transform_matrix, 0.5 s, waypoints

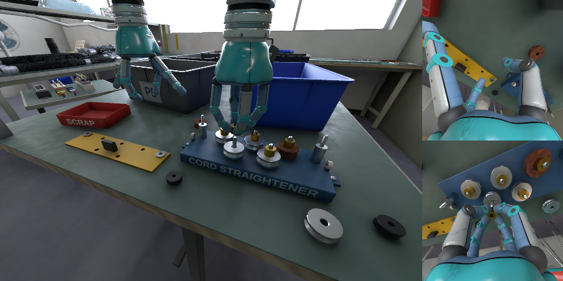R 406 83 87, 0 1 -100, -91 -42 0, 10, tips 0 -12 123, 11 0 123, 0 12 123, -13 0 123. L 448 308 111, -1 -1 -100, 100 0 -1, 43, tips 0 28 123, 94 0 110, 0 -28 123, -96 0 109. Base. Head 22 32. Camera 161 33 213, 78 31 -54, 37 -93 0
right matrix: 0.415 -0.910 0.000 0.406 -0.910 -0.415 0.007 0.083 -0.006 -0.003 -1.000 0.087; gripper: 0.010; thumb: 0.000 -0.012 0.123; index: 0.011 0.000 0.123; middle: 0.000 0.012 0.123; ring: -0.013 0.000 0.123
left matrix: 0.005 1.000 -0.012 0.448 1.000 -0.005 -0.010 0.308 -0.010 -0.012 -1.000 0.111; gripper: 0.043; thumb: 0.000 0.028 0.123; index: 0.094 0.000 0.110; middle: 0.000 -0.028 0.123; ring: -0.096 0.000 0.109
base: 0.000 0.000 0.000
head: 0.378 0.566

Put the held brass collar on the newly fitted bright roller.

right matrix: 0.415 -0.910 0.000 0.406 -0.910 -0.415 0.007 0.082 -0.007 -0.003 -1.000 0.079; gripper: 0.000; thumb: -0.001 0.009 0.109; index: -0.017 -0.002 0.103; middle: -0.003 -0.016 0.102; ring: 0.018 -0.002 0.100
left matrix: 0.005 1.000 -0.012 0.448 1.000 -0.005 -0.009 0.307 -0.009 -0.012 -1.000 0.110; index: 0.096 0.000 0.108; middle: 0.000 -0.029 0.123; ring: -0.095 0.000 0.109
